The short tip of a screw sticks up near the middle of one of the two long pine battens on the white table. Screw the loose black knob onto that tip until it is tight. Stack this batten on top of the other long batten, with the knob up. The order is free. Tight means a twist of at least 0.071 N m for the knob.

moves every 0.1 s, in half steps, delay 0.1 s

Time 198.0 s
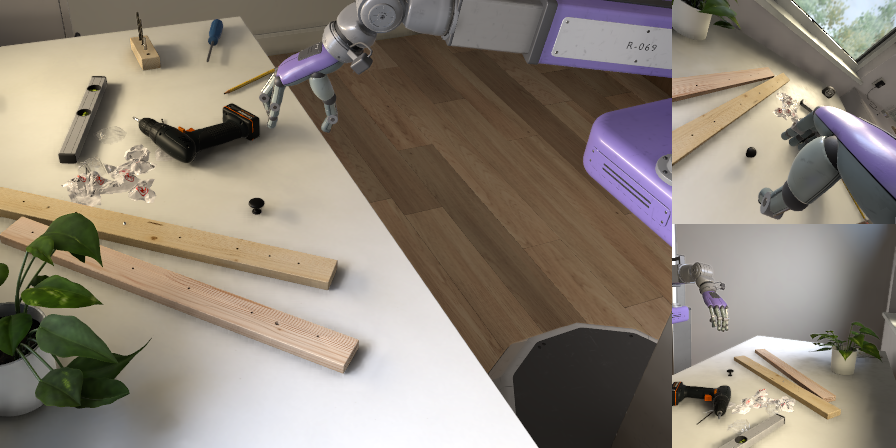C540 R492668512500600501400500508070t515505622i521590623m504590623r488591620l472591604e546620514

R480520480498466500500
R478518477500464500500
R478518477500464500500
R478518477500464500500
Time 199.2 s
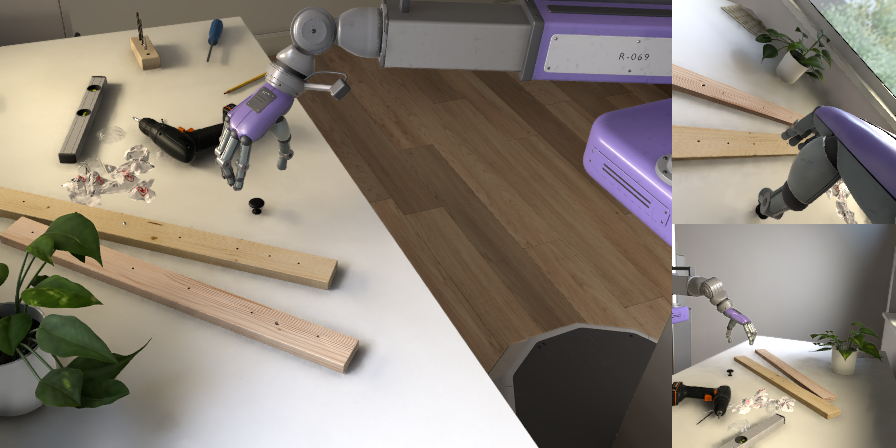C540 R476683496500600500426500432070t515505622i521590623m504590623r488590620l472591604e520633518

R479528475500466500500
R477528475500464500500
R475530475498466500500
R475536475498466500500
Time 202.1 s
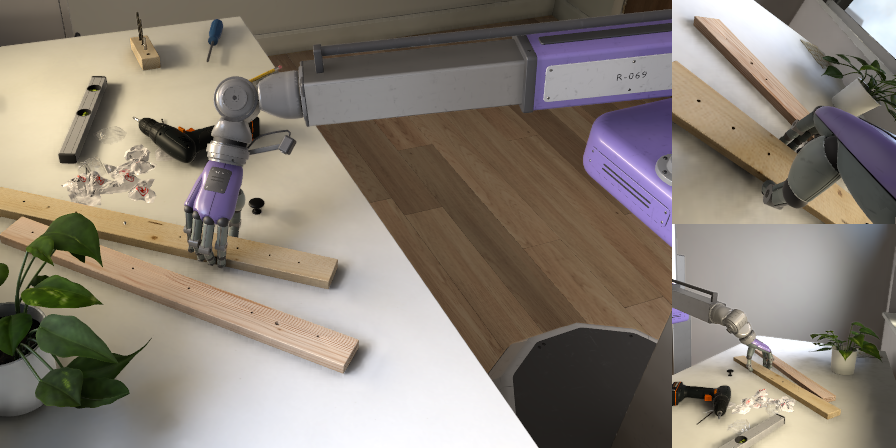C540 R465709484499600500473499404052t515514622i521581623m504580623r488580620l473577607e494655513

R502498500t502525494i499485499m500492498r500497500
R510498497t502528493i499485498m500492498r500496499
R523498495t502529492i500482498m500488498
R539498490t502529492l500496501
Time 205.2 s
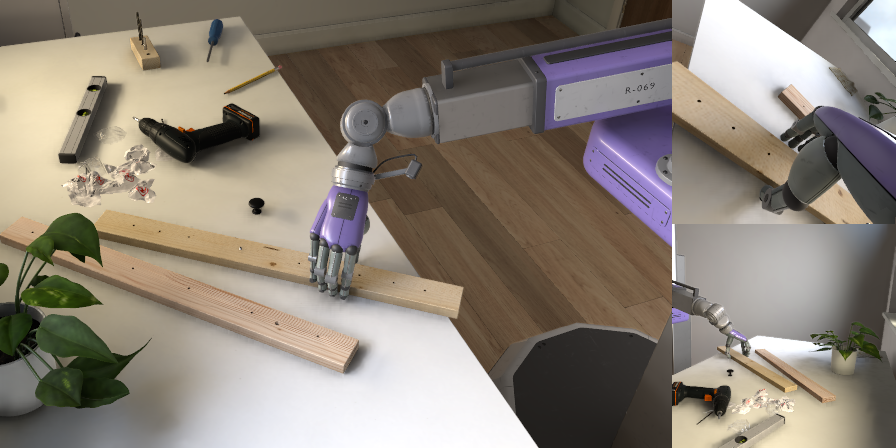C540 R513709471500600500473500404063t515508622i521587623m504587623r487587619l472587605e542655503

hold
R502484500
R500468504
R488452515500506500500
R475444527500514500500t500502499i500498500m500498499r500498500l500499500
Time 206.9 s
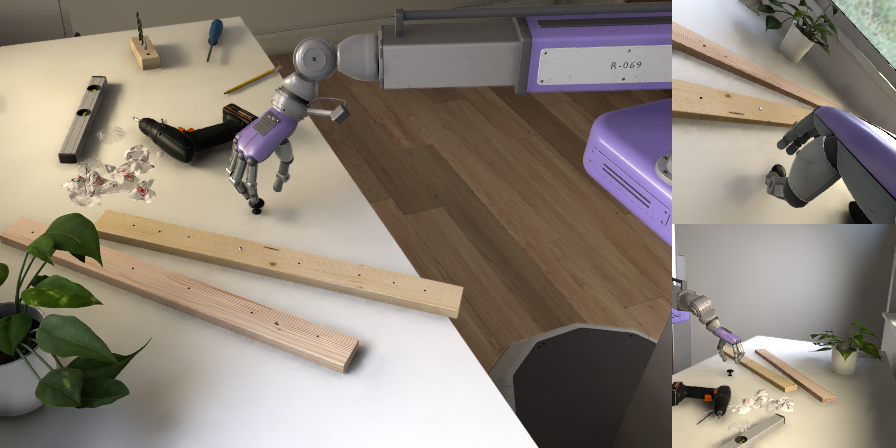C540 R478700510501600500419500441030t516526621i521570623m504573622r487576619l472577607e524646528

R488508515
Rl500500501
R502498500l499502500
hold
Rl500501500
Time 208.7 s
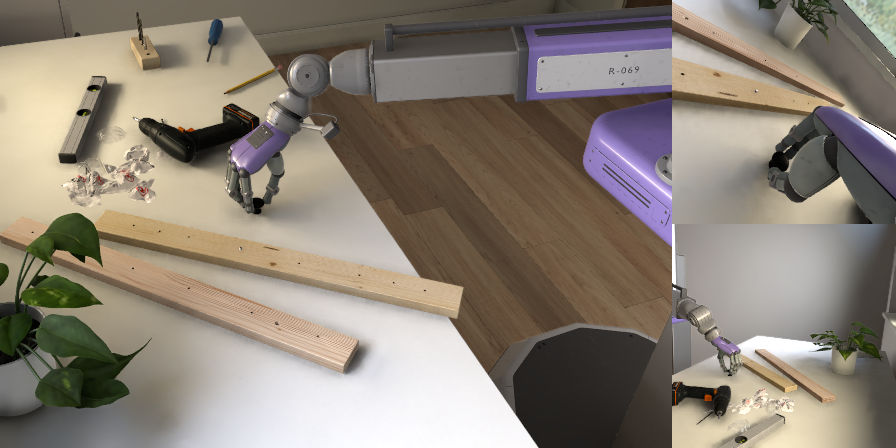C540 R475708512500600500417500444021t516530621i521566623m504566623r487561619l472563607e521654530

R502476500t501513496i499491498m501494498r500499500l501499500
R500456496i499490498
R499436488
R498434468m500494498
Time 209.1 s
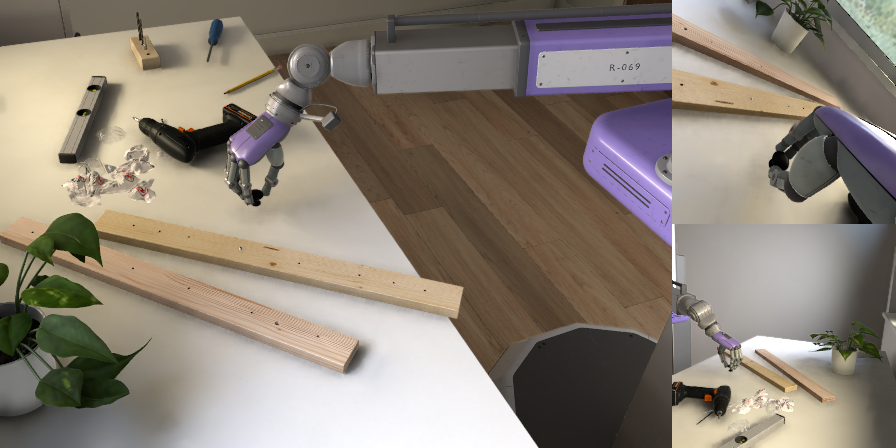C540 R475700511500600500417500444020t515531621i521566623m504566623r487560619l473562607e522647529

R494446443
R491468420
R489490402
R489508402
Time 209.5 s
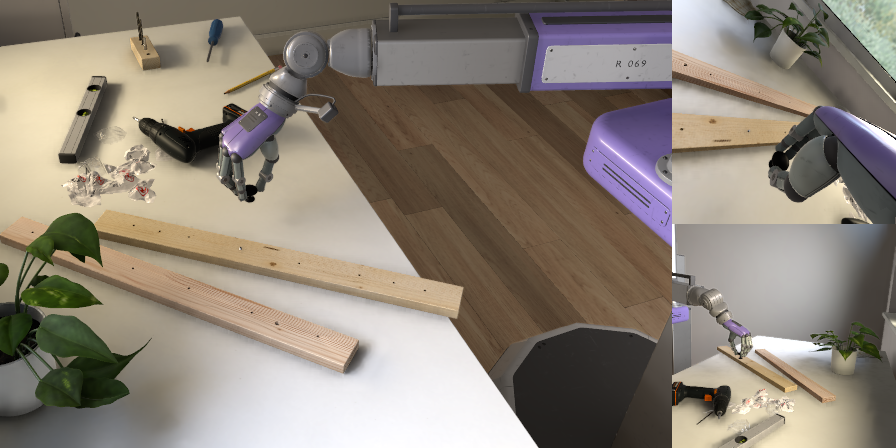C540 R473693495500600500417500444020t515531621i521566623m504565623r487560619l473562607e519641515

R491524418
R494532445
R497534473
R501524492
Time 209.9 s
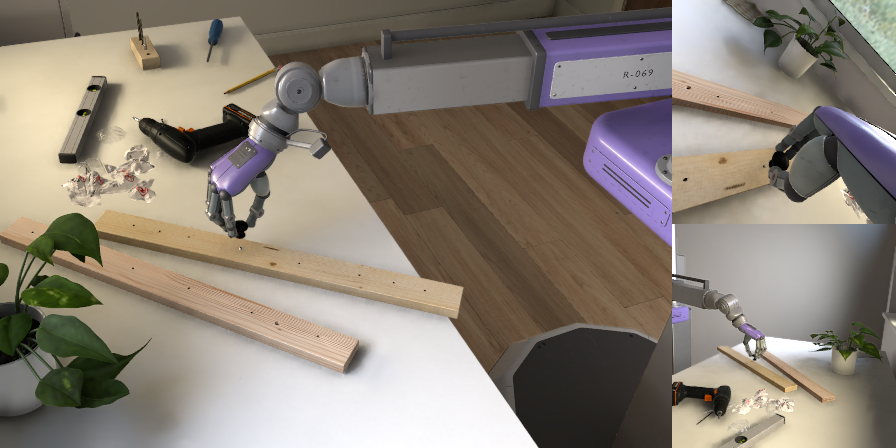C540 R471698483500600500417500444020t515531621i521566623m504565623r487560619l473562607e517644505

hold
R502500502
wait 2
R502500502
R502502502
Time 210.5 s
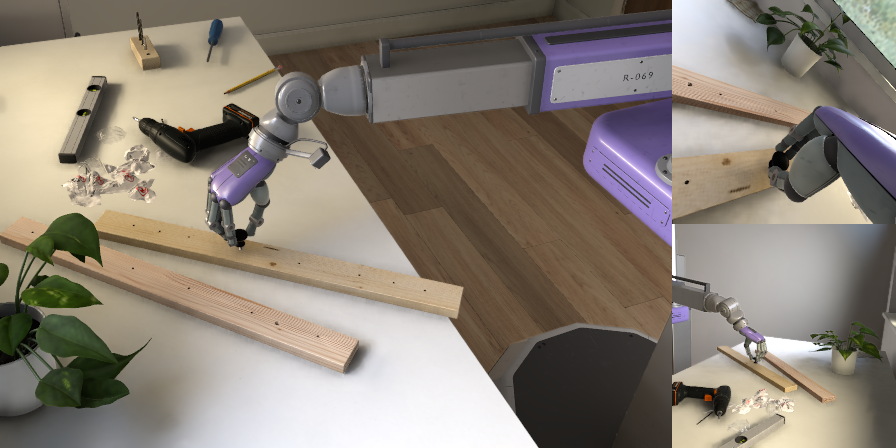C540 R471701482500600500417500444020t515531621i521566623m504565623r487560619l473562607e517647504

R502504502
R502504500
R502504500
R502502500
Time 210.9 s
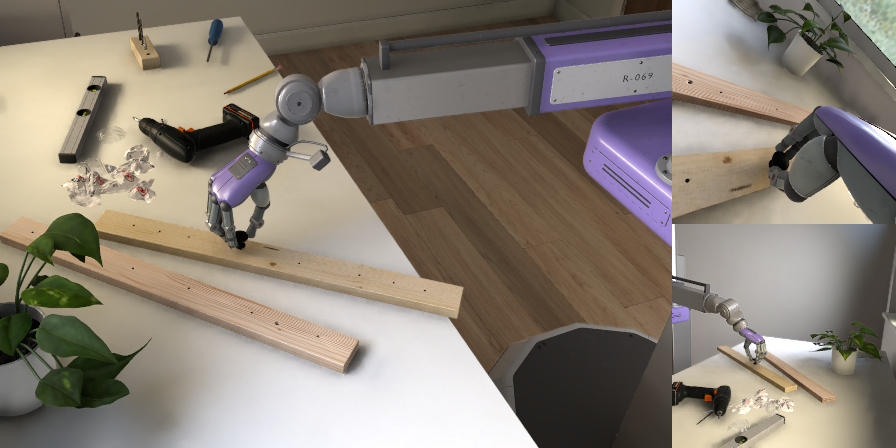C540 R471702483500600500417500444020t515531621i521566623m504565623r487560619l473562607e518649504

hold
hold
R502498500500496500500
R502500502500486500500
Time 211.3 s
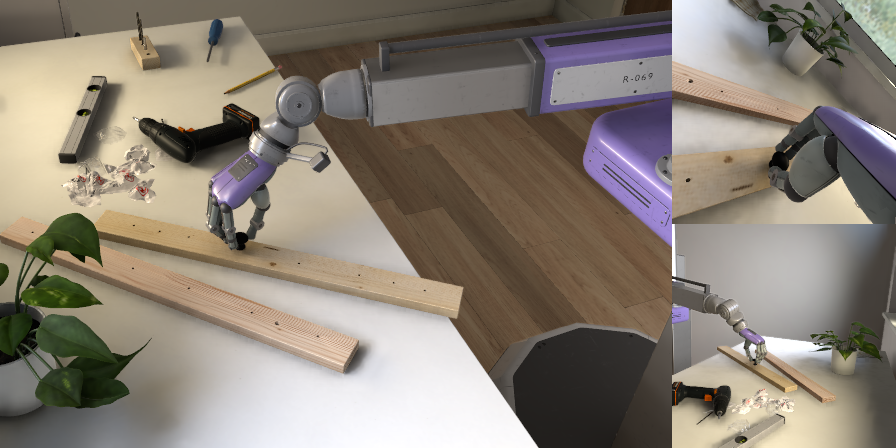C540 R471702482500600500417500444020t515531621i521566623m504565623r487560619l473562607e517649505

R502500502500474500500
R502502502502454500500
R502500502500434500500
R502500502500424500500
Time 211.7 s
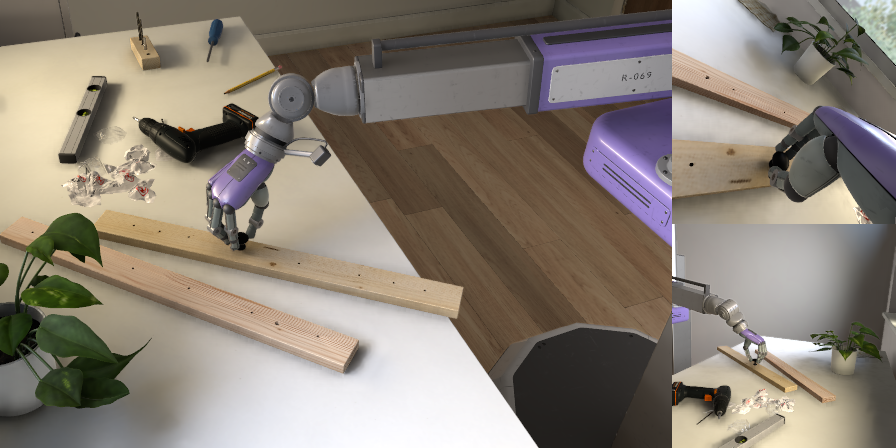C540 R472702483500600501430500429019t515531621i521566623m504565623r487560619l473562607e514649507

R502500504500422500500
R502500502500422500500
R500500504500426498500
R500500504500442498500
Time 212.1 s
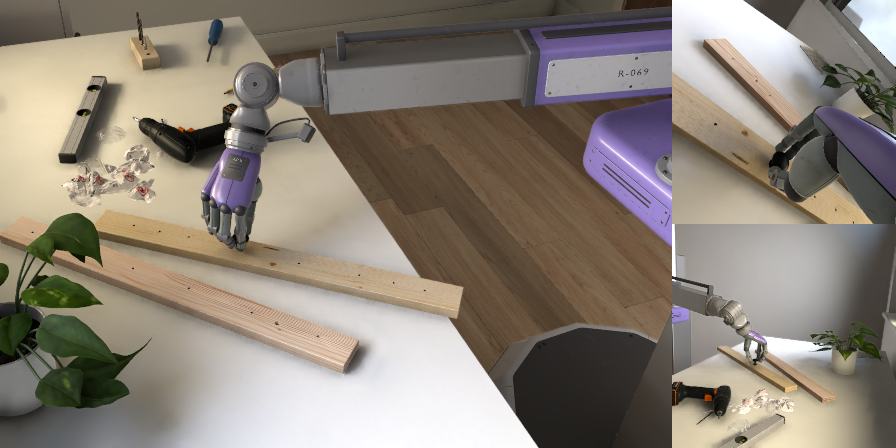C540 R472702483499600501478500402019t515531621i521565623m504565623r487560619l473562607e500649512

R500502502500464498500
R502502502500496498500
R502500500500526500500
R502500500500560500500
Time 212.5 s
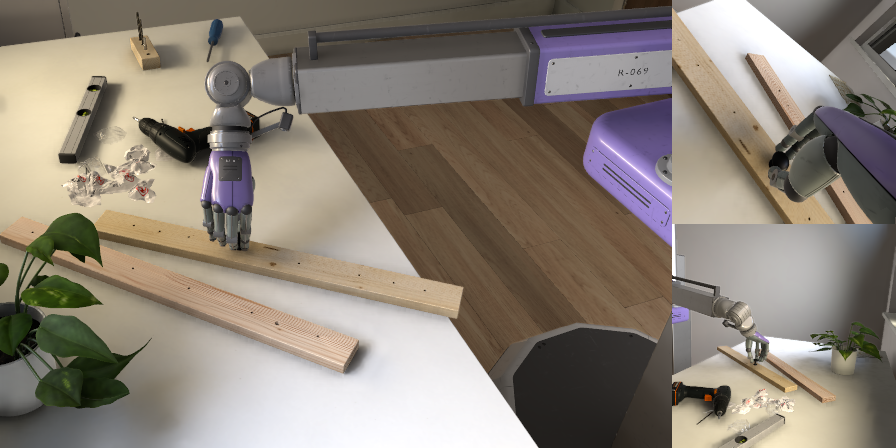C540 R471702483500600500502500400019t516531621i521565623m504565623r487560619l473562607e494649512

R502502500500582500500
R502502498500594500500
R502500498500600500500
R502500498500600502500
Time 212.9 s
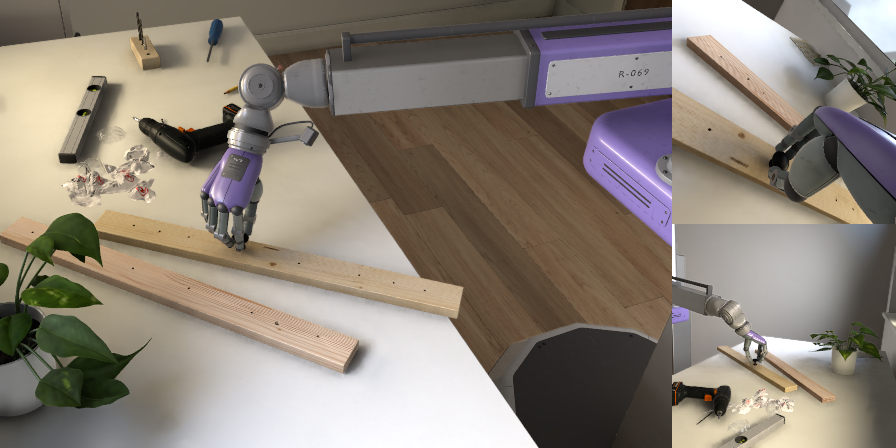C540 R472703483501600500453501411019t516531621i521565623m504565623r487560619l473562607e506649511

R502500498502600502500
R500500498502600502500
R500500498500600502500
R500500498500600502500
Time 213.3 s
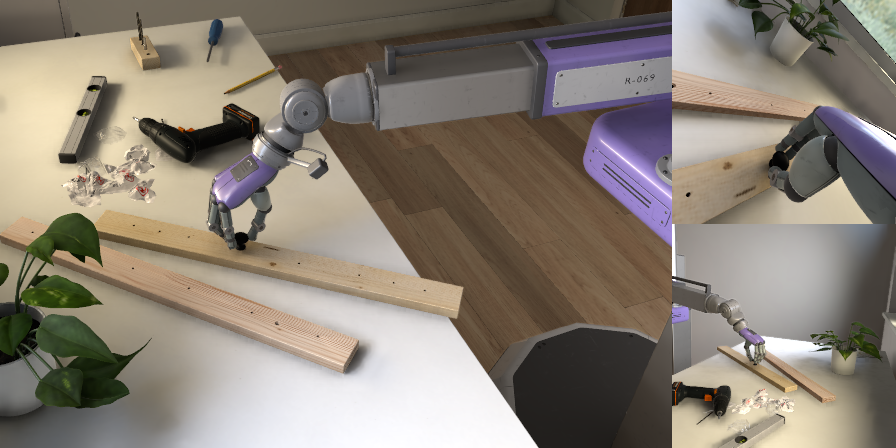C540 R471703483501600500407501464019t515531621i521565623m504565623r487560619l473562607e521649500

R498500498502600500500
R498500498502602500500
R498500500502600502500
R498500500502600502500
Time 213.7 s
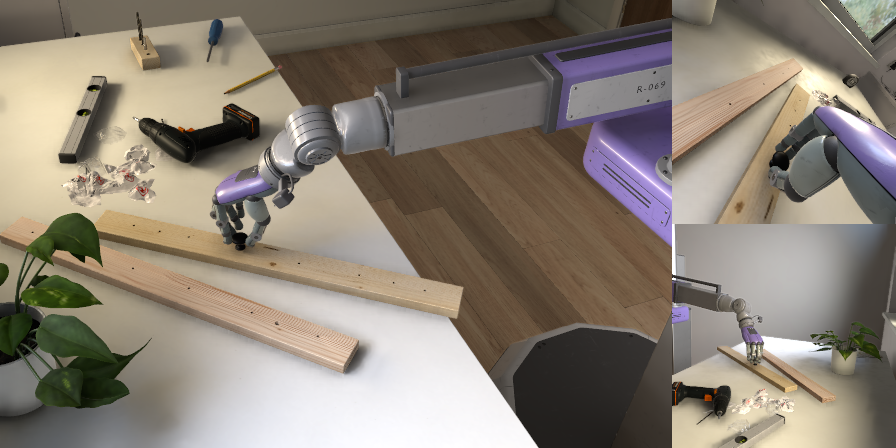C540 R471703482501600499410501544019t515531621i521565623m504565623r487560619l473562607e521649479

R498500500502600500500
R498500502502600498500
R498498502502594498500
R500500502502574500500
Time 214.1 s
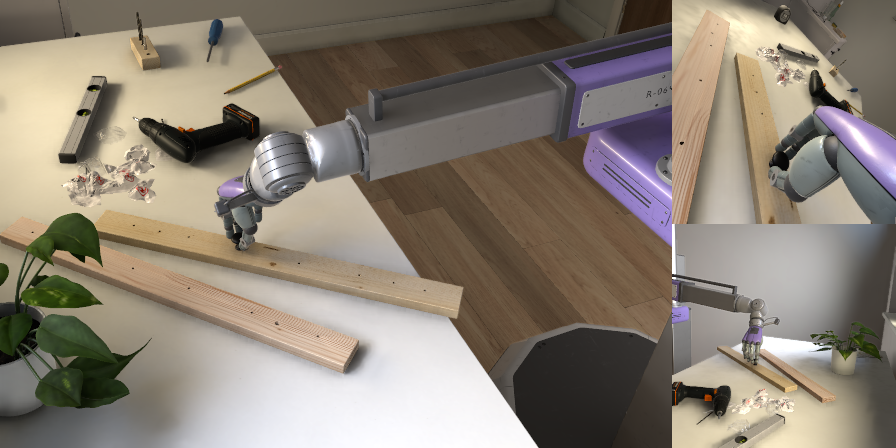C540 R470703483500600499461501592019t515531621i521565623m504565623r487560619l473562607e507649466

R500500500502550500500
R500500500500526500500
R500500500
hold
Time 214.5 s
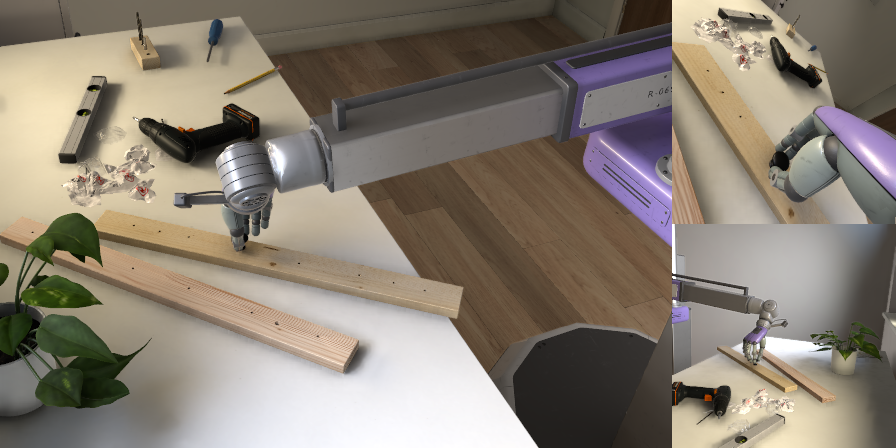C540 R470703483499600500490500600019t515531621i521565623m504565623r487560619l473562607e501650464

hold
R502496502t501509498i500493499m500496499
R502494502t500503500i500498500m500499500
R502496502500488500500t500500499i500501500m500501500
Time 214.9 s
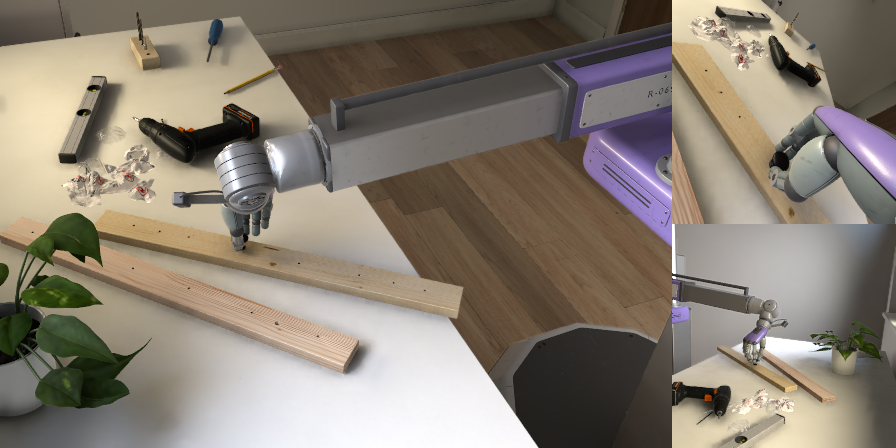C540 R470702483500600500491500600020t515530622i521565623m503566623r487560619l473562607e501649464

R502496500500472500500t500500499r500501500l500501500
R502496500500446500500t500500499i500501500m500501500r500502500l500502500
R502498500500426500500t500499500i500501500m500501500r500502500l500502500
R504498500500410500500t500497500i500503500m500503500r500504500l500504500
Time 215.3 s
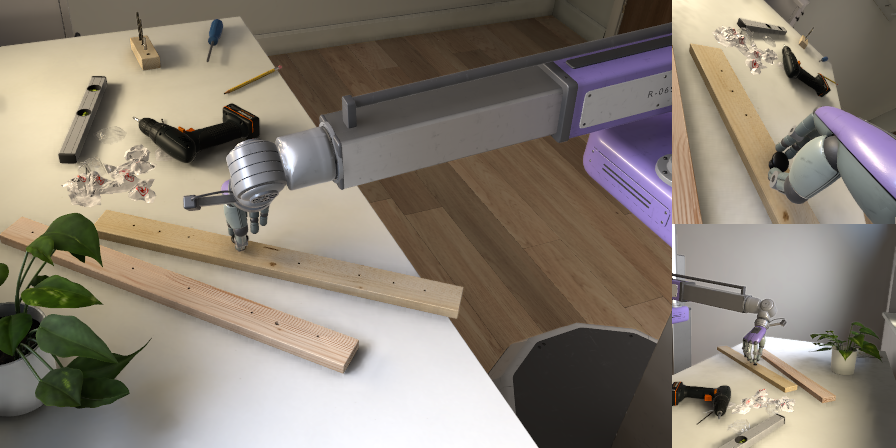C540 R470702482500600500463500593023t515529621i521567623m503567623r487561619l473563607e510649467

R504498500500402500500t500496500i500504500m500504500r500504500l500504500
R504498502498398502500i500504499r500504500l500505500
R504498502498398502500i500502499r500506500
R504496502498398502500r500506500
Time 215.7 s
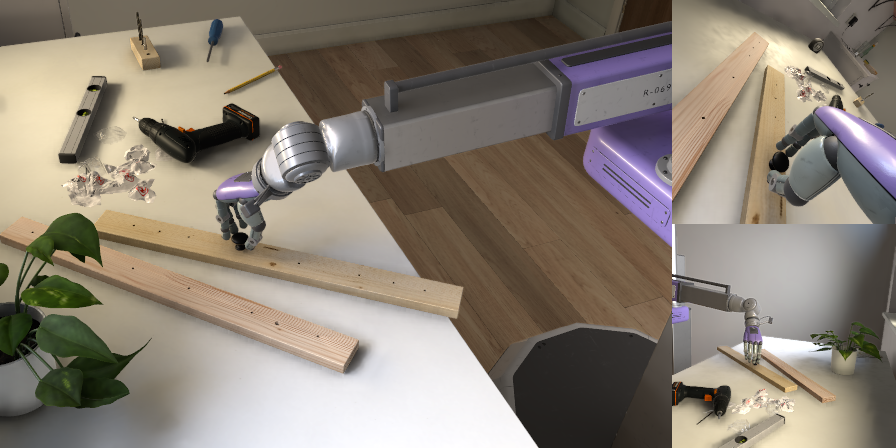C540 R471702482501600500411501546031t515525621i521571624m503571623r487566619l473569607e522649482

R502496502498398502500t500499501l500502500
R502496502498396502500m501500500
R502496504498396502500
R502496504498398502500
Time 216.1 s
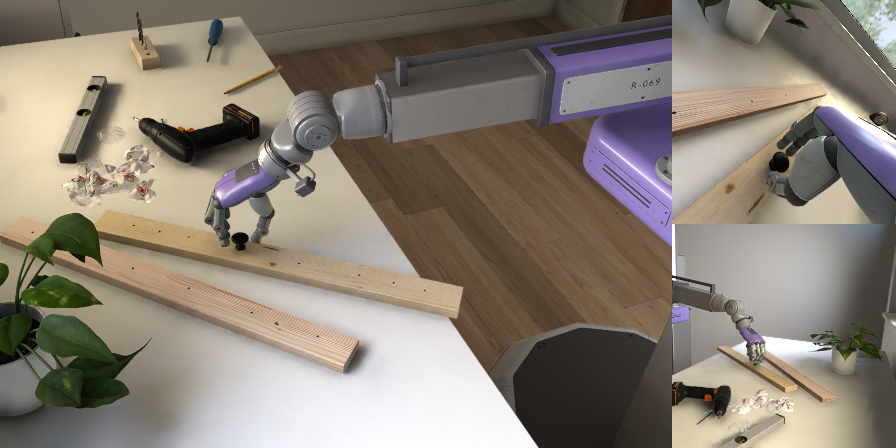C540 R471702482501600501404501473032t515524622i521571623m504571623r487572619l473571607e521649499

R502496502498398500500l500501500
R500496502498396500500
R500496502496398500500
R500496502496404498500
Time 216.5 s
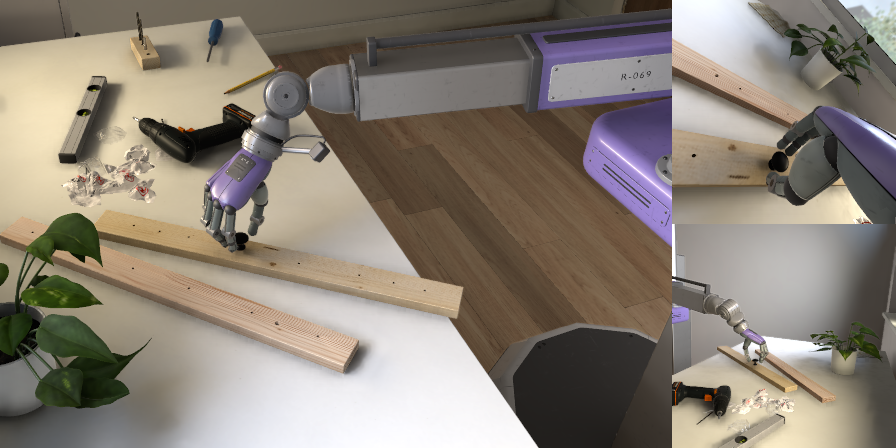C540 R471702483499600501447501415032t515524622i521571623m504571623r487572619l473571607e506649511

R500496502498412498500t500503500m500497500r500498500l500496500
R500498502498434498500t500506500i500498501m500494500r500495500l500495500
R502498502498458498500
R502498502500494498500t500504500i500495500m500496500r500495500
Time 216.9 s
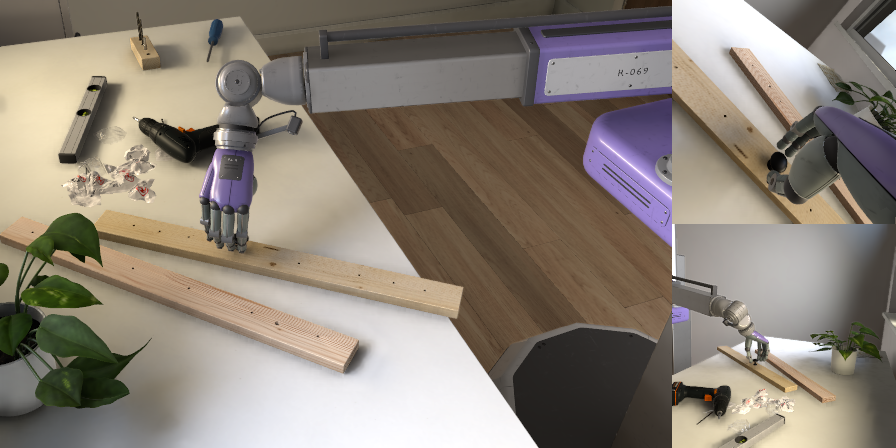C540 R471702483499600500500500400026t515528622i521571623m504567623r487568619l473568607e493649512

R502498500500526500500t500501499i500494499m500499499l500499500
R502498500500558500500t501507498i500493499m500497499r500494500l500495500
R502498500500584500500t502513496i499492499m500496499
R502498498500602500500t502516495i499491498m500495499
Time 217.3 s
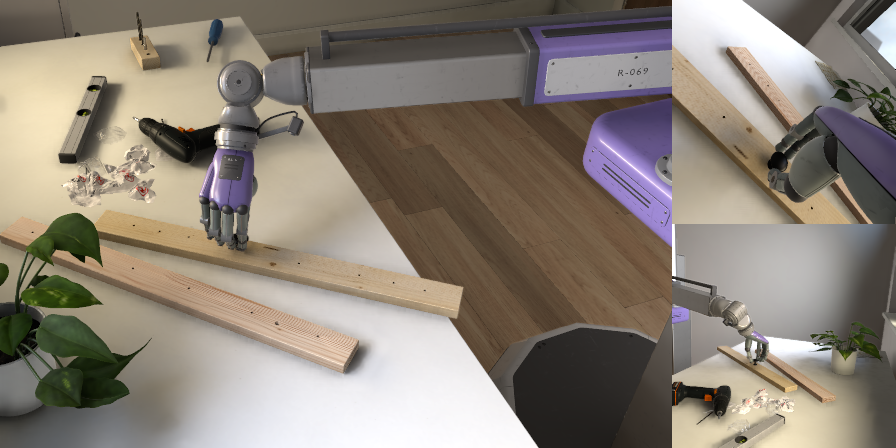C540 R471702483500600500474500403021t515529622i521566623m504566623r487562619l472564608e502649512

R502498498500612500500
R502498498500612502500t501513496i500490498m500495498r500498500l500498500
R500498498500614502500t502512496i500491498
R500498498502612502500t502511497
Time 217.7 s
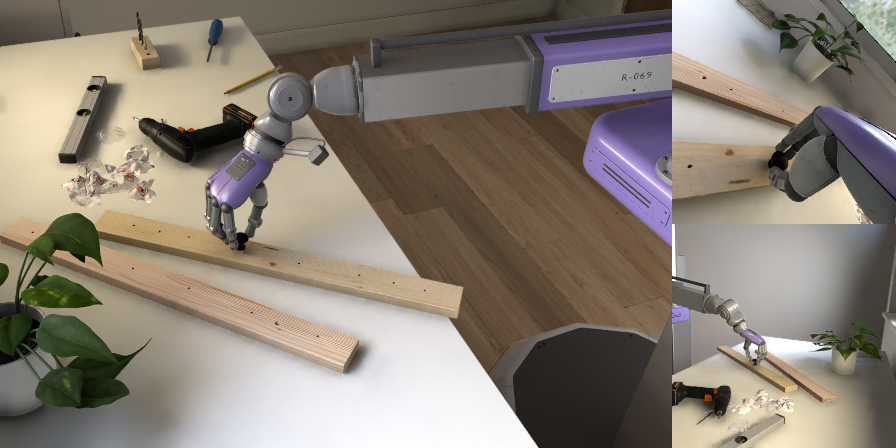C540 R471702483501600500418501443020t515531622i521566623m504565623r487560619l473561607e517649505

R500498498502610502500t502509498i499493499m500496499
R498498498502612502500
R498498498502616502500t501508498
R498498500502616500500t501506498i500495499m500497499
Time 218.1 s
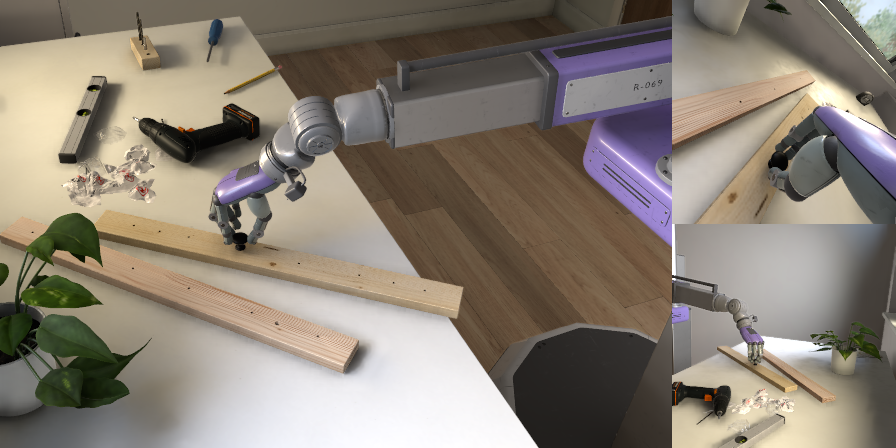C540 R471702483501600499405501531020t515530622i521565623m504565623r487559619l472560607e522649482

R498498500502612500500t501505498i500496499m500498499
R498498500504608500500t501504499i500497500
R500498500504598500500t501503499i500498500m500499500
R500498500502576500500t501502500i500499500
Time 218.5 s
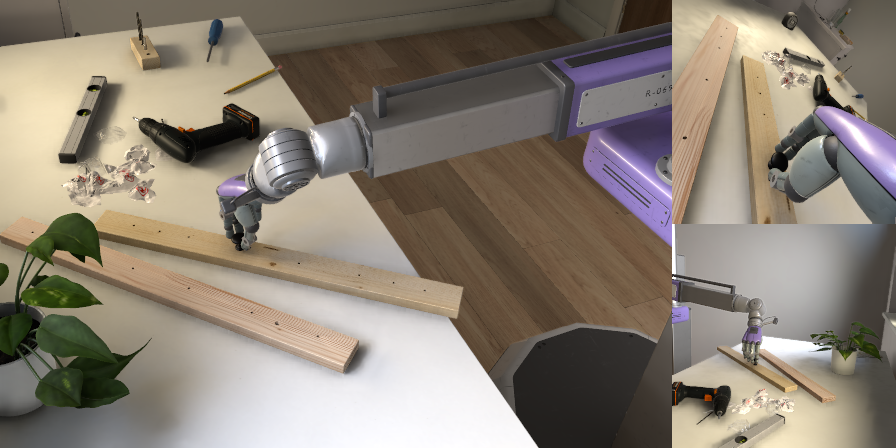C540 R471702483500600500455500589021t514529622i521565623m504565623r487559619l472560607e509649467

R500498500500552498500t500501500i500501500m500501500
R500498500500514498500t500499500r500501500l500501500
R500498500500480498500i500501500m500501500r500502500l500502500
R502498500500444500500t500499500i500501500m500501500r500502500l500502500
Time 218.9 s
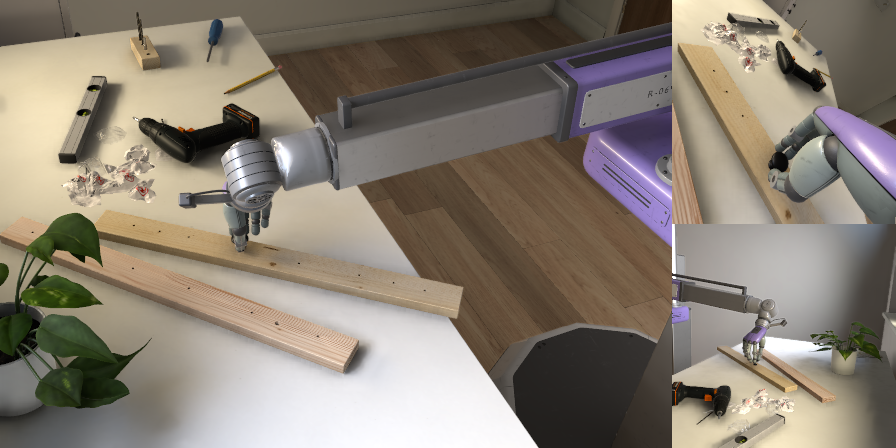C540 R470702483500600500480500598023t514528622i521566623m504566623r487559619l472561607e505649465

R502498500500418500500t500497500i500503500m500503500r500503500l500503500
R504498500500402500500t501495500i500506500m500506500r500507500l500508500
R504498500500390500500t501496500i500504500r500510500l500508500
R504498500500386502500t501498500m500502500r500508500
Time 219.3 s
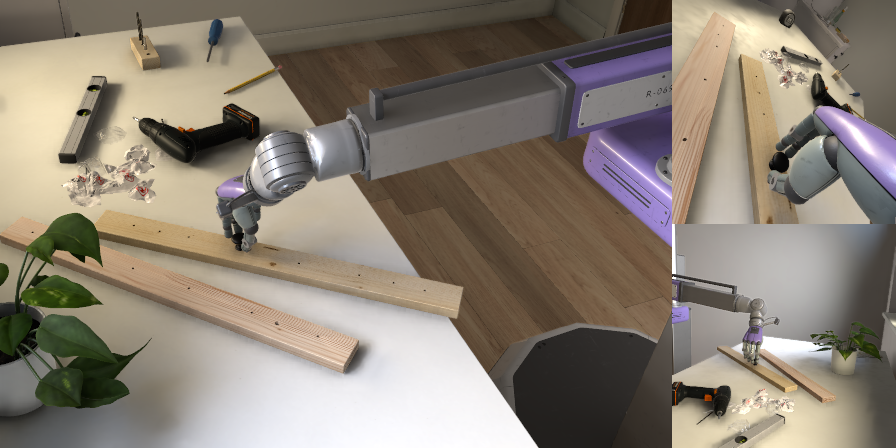C540 R471702482501600500427501568031t514524622i521571624m503571623r487565619l472567608e519649476

R504496502498386502500
R504496502498388502500l501501500
R502496504498390502500t500501500
R502496504498388502500l500501500
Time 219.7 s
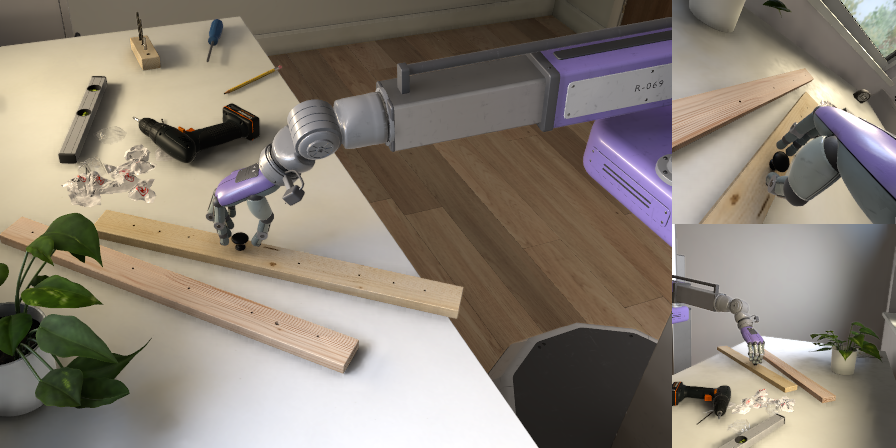C540 R471703482501600501400501493033t515523622i522572623m503572623r487571619l473571607e523649495

R502496504498386500500l500501500
R500496502496386500500
R500496502496386500500l500501500
R500496502496390500500
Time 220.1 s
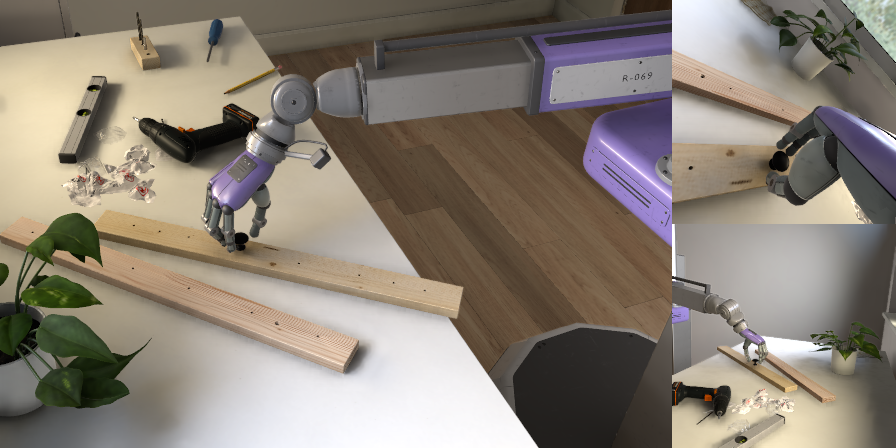C540 R472703483500600502430501429032t515524622i522572623m503572623r487571619l473572607e514649507

R500496502498398500500t500502500i499495500m501498500r500499500l499497500
R500496502498420498500t500505500i499492500m501495500r500495500l500494500
R500496502498446498500t500506500m500494500l500495500
R502496502498470498500t500502500m500497500r500495500
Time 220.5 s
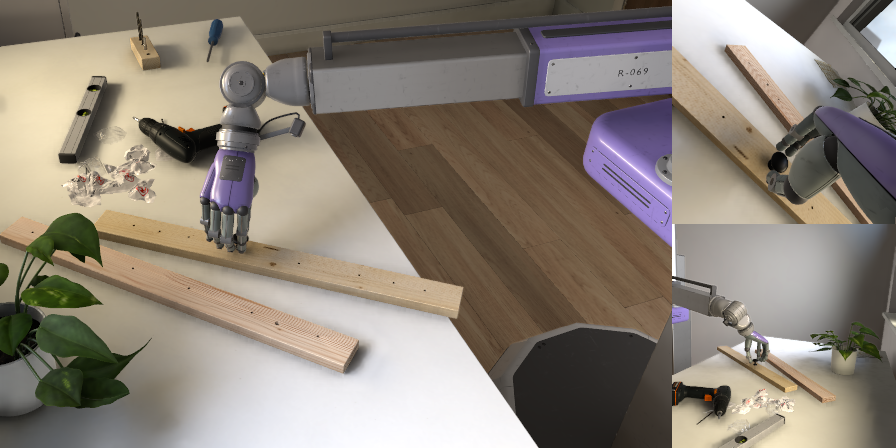C540 R471702483499600501493501400027t515526622i521567623m504570623r487570619l472569608e495649512

Rt500505498i500494499m500500499r500494500l500495500
Rt501510497i500492499m500499499
Rt501513496i500490498m500498499r500496500
hold
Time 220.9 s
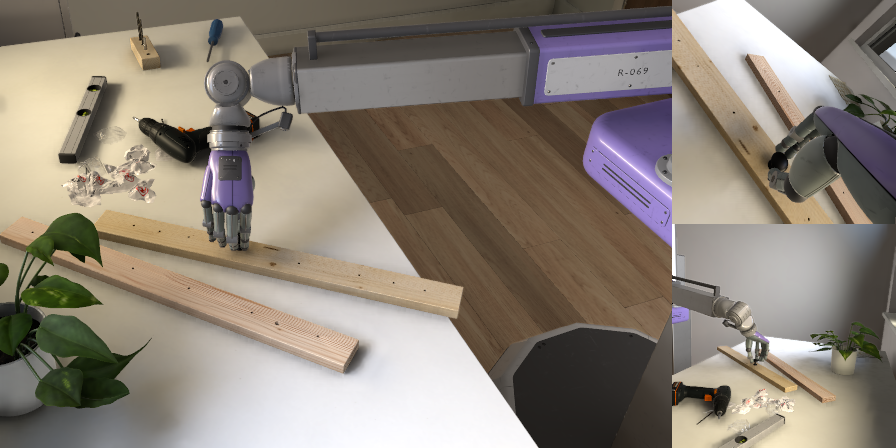C540 R471702483500600500506500400022t515529622i521565623m504567622r487562619l473563608e491649512

R500498500500512500500t502513496i499489498m500497499r500498500l500498500
R500498500500530500500i499488497m500496499
R502498500500556500500t502514495r500498500
R502498500500578500500
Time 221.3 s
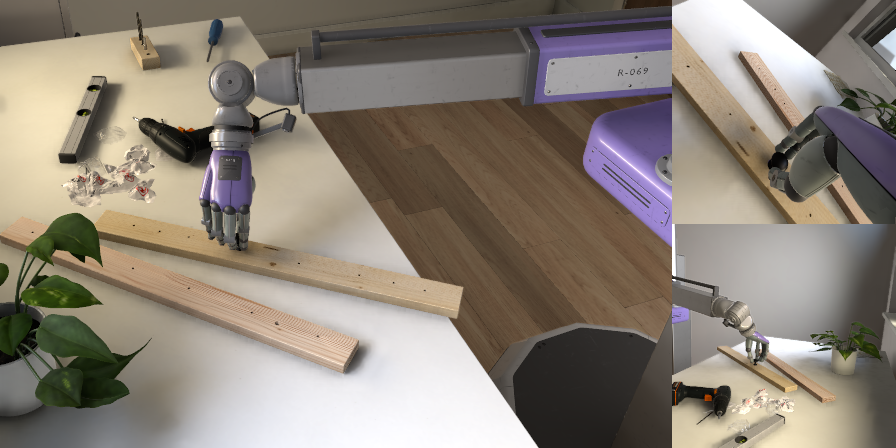C540 R471702483500600500491500400020t515530622i521564623m504565622r487559619l472561608e497649513

R502498498502598502500
R502498498502608502500
R502498498500614502500
R500498498500614502500
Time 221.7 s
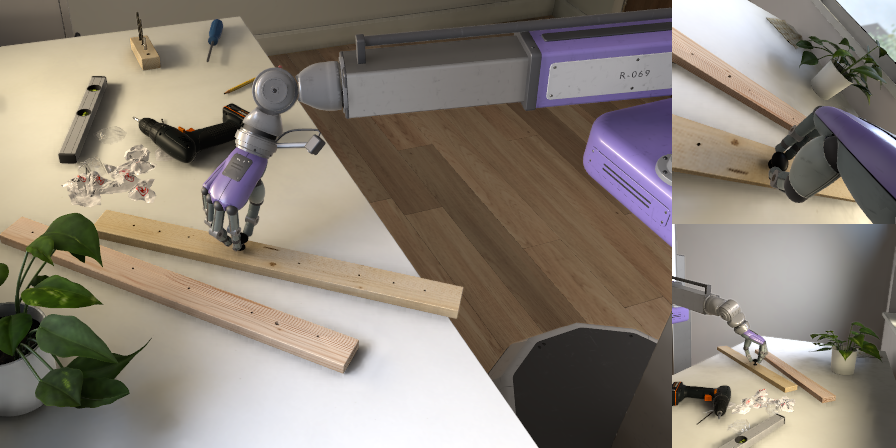C540 R471702483501600500427501432020t514530621i521565623m504565622r487558619l473560608e516649505

R500498498502612502500
R500498498502610502500
R500498498502610502500
R498498500502614500500
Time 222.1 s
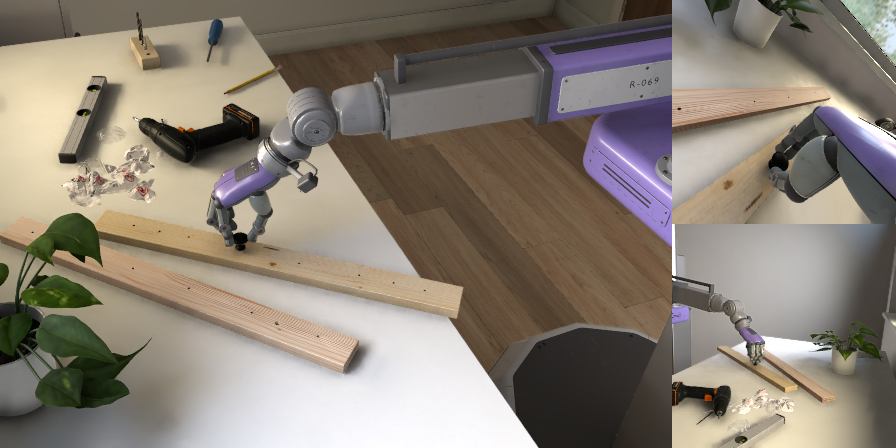C540 R471702483501600499400501496020t514530621i521565623m504565622r487558619l473560608e523649493

R498498500502616500500
R498498500504616500500t504513496i500487497
R500496502504608500500
R500496502502600500500t503512496i499489497
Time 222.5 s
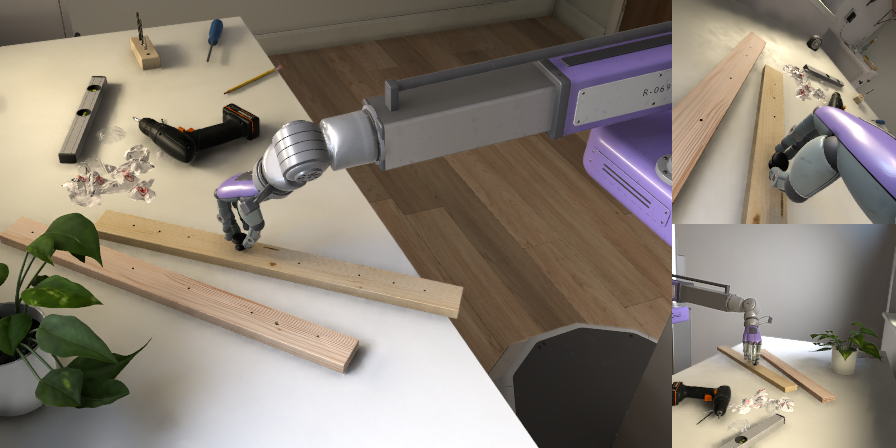C540 R471702483500600499437501578020t515530621i522564623m504565622r487558619l473560608e514649470

R500496500502582498500t501506498i499495499m500499499
R500496500502556498500t499500500i500501500m500501500
R500496500502520498500i500501500r500501500l500501500
R500498500500486498500t500499500i500501500m500501500
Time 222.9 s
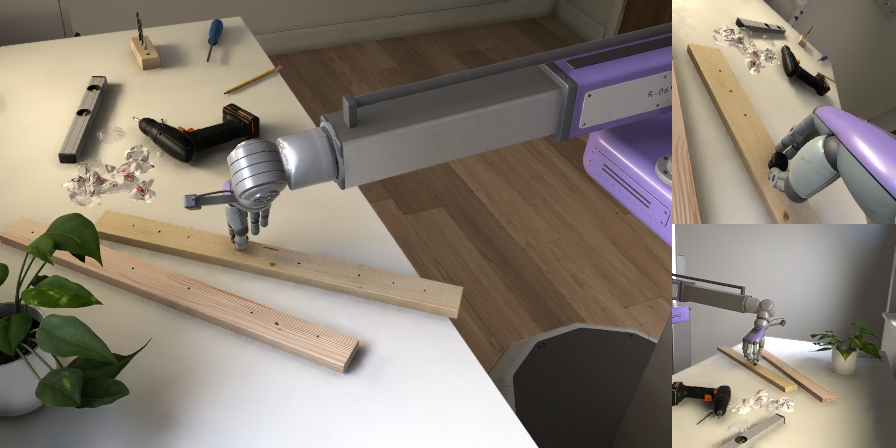C540 R470702483499600500481500598021t514529622i521565623m504566622r487558619l473560608e504649465

R502498500500450498500i500501500m500501500r500502500l500502500
R504498502500422500500t500498500i500502500m500502500r500503500l500503500
R504498500500404500500t500496500i500504500m500505500r500505500l500505500
R504498500500392500500i500503500m500503500
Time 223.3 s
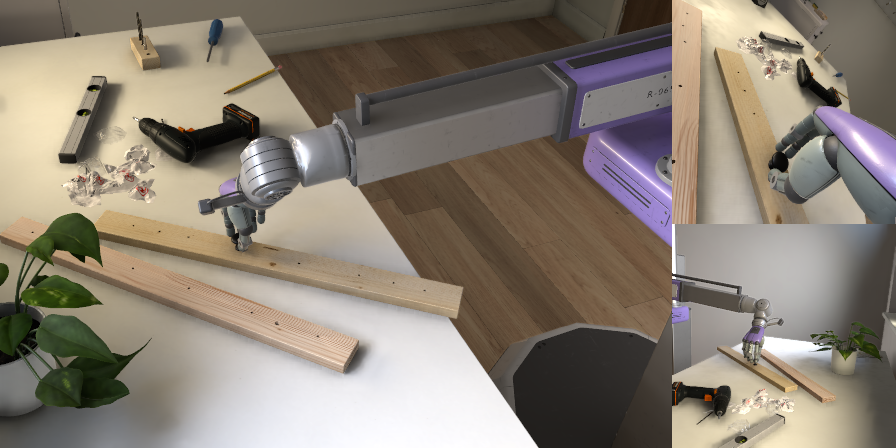C540 R471702482500600500445500583026t514527622i521568623m504568622r487561619l472563608e515649471

R504498500500386500500i500502500r500504500l500505500
R504498502498384502500t501499500r500506500l500505500
R504496502498386502500r500507500
R502496502498388502500l500503500
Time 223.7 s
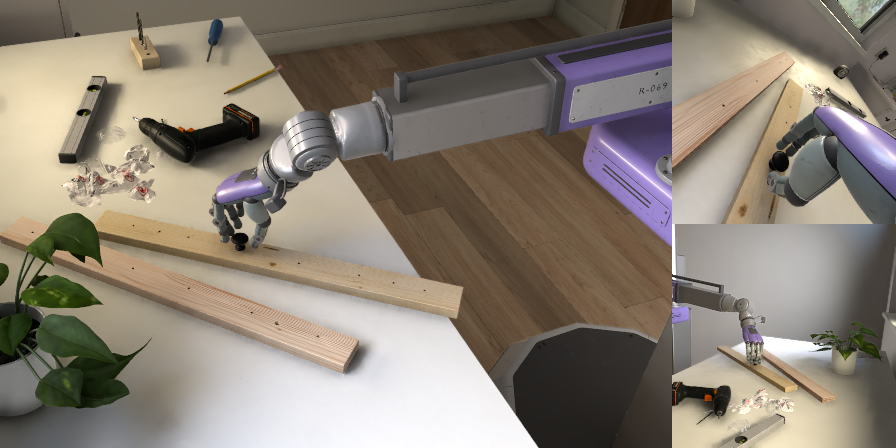C540 R471703482501600501401501517031t514525622i521571623m504571622r487568619l472570608e524649489

R502496502498390502500
R502496504498388502500l500502500
R502496504498386500500
R500496502496386500500
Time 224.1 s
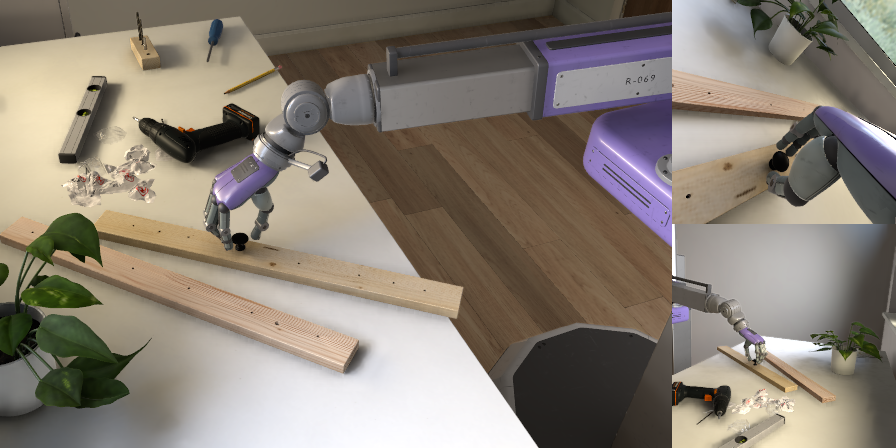C540 R472703483500600502414501448031t515524622i521571623m504571622r487571619l472572608e519649503

R500496502496388500500l500501500
R500496502498396498500i500498500m500501501r500499500l500499500
R500496502498416498500t500504501i500495500m500497501r500496500l500494500
R500496502498440498500t500505500i500494500m500495500r500495500
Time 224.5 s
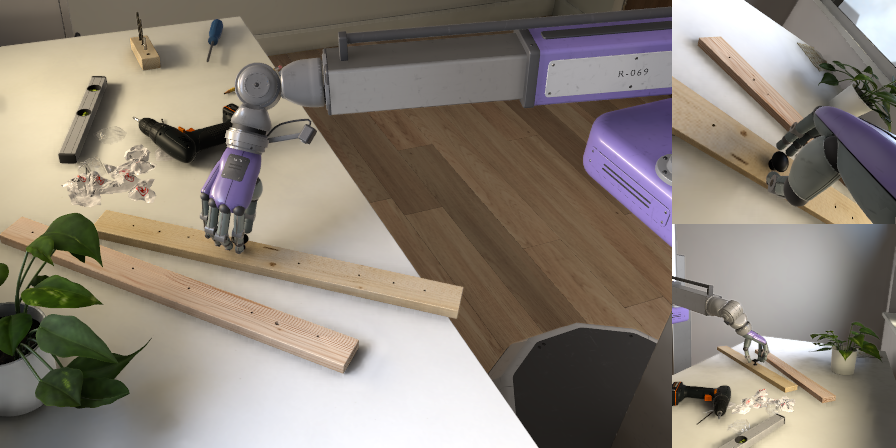C540 R472702483499600501477501403031t515524622i521570623m504571623r487571619l472573608e500649512

R500498502498476498500t500505500m500494500r500495500
R500498500498512498500t500502499m500499499r500494500l500496500
R502498500500546500500t501506498i499495499m500500499r500495500l500496500
R502498500500574500500t501510497i499493499m500499499
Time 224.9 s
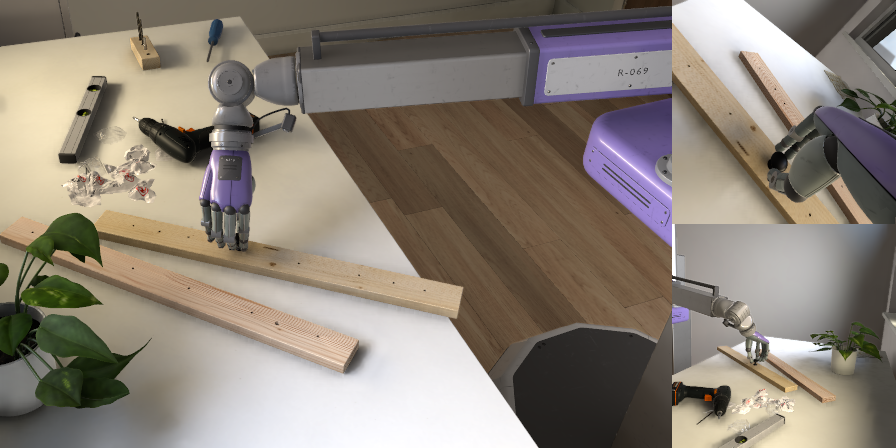C540 R471702483500600500493500400023t515528622i522566623m504566623r487564620l472565608e496649512

R502498498500594500500t501510497
R502498498500606500500t501510497i500492498m500498500
R502498498500614502500t502511496i500491498m500497499
R500498498502616502500t502512496i499490498
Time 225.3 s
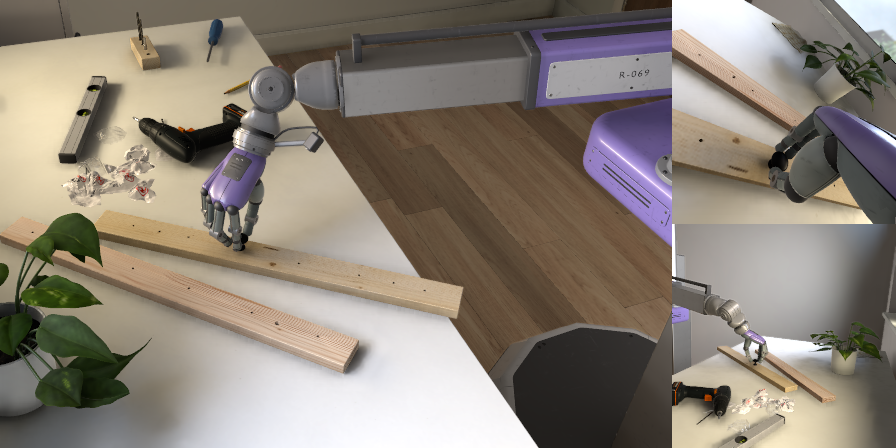C540 R471702483501600500439501421021t514530621i521566623m504566622r487562619l472563608e510649509

R500498498502614502500i499489498m501495499r500498500l500498500
R500498498502610502500t502512497
R500498498502610502500
R498498500502612502500
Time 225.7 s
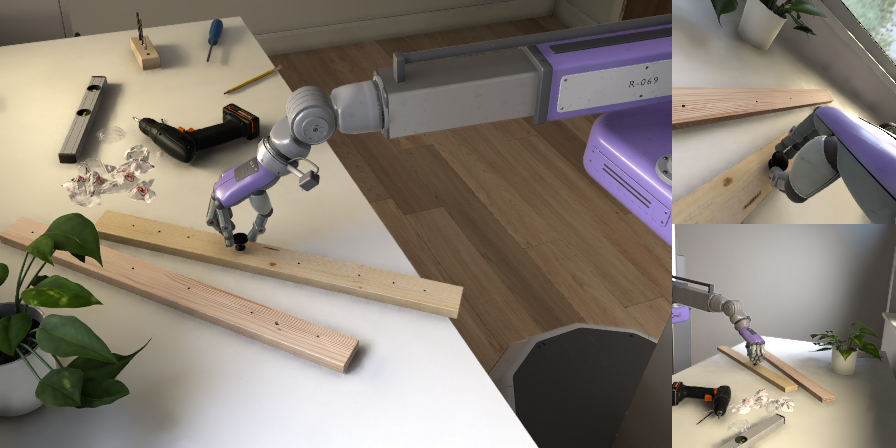C540 R471702483501600500400501492020t514530621i522565623m504566623r487560619l472562608e523649494

R498498500502614502500
R498498500502616500500t503512496i499492498m500497499
R498498502502612500500t503510497i499493499m500498499
R498498502502604500500t503509497
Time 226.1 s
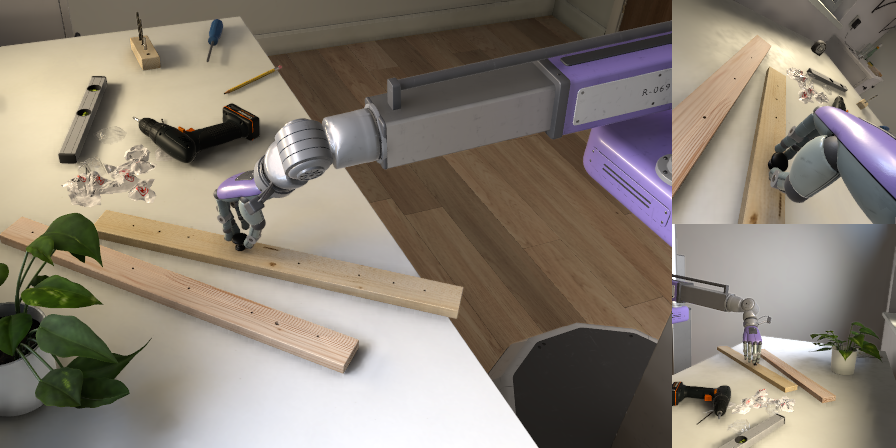C540 R471702482500600499426501568020t514530622i522565623m504565623r487560619l472561608e518649475

R500498500502586498500t501505499i500497500m500499500
R500498500502562498500t499500500i501500500m500500501
Ri500501500m500501500r500501500l500501500
R502498500502492498500t500499500
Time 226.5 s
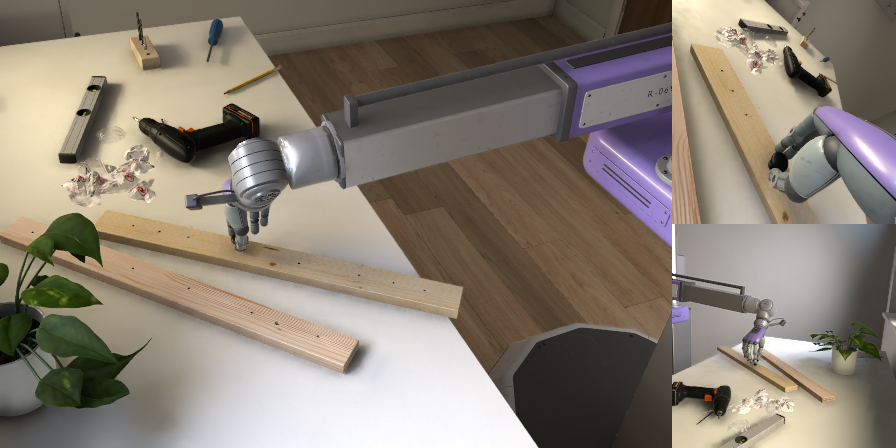C540 R470702483499600500480500598022t514529622i522565623m504566623r487560619l472561608e504649465

R502498500500458498500i500501500m500501500r500502500l500502500
R502498500500428500500t501499500i500501500m500501500r500502500l500502500
R502498500500406500500t501495500i500506500m500505500r500505500l500506500
R504498500500394500500t501496500i499505500r500508500l500508500
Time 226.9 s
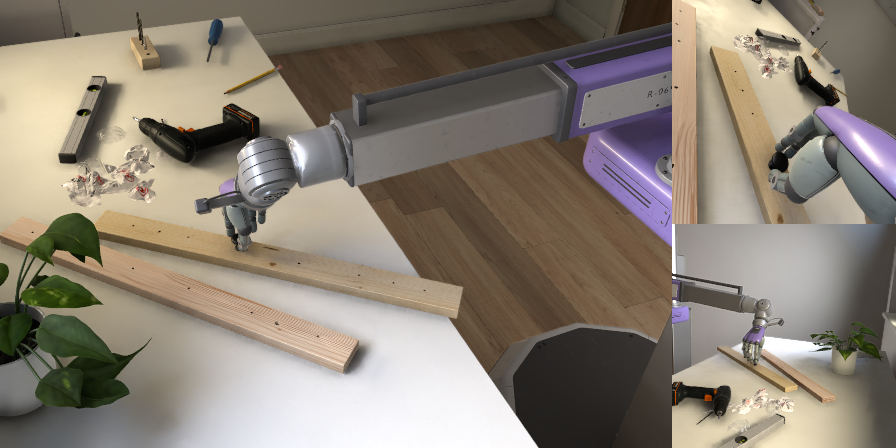C540 R470702482500600500448500585025t514527622i522567623m504568623r487562619l472564608e514649470

R504498500498388502500m500503500r500509500
R504498500498384502500i500500499l501504500
R504496502498386502500m500499500
R504496504498388502500l500502500
